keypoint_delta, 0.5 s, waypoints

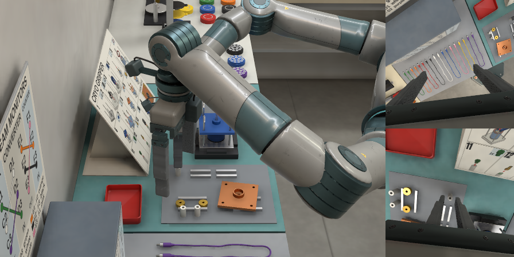R -31 1136 1450, 0 100 -1, -4 1 100, 29. L -24 767 955, 0 100 0, 34 0 94, 128. Base. Camera 1979, 1 58 82, 100 -1 0

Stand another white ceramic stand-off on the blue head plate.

R500531501 L500500500 B500500500
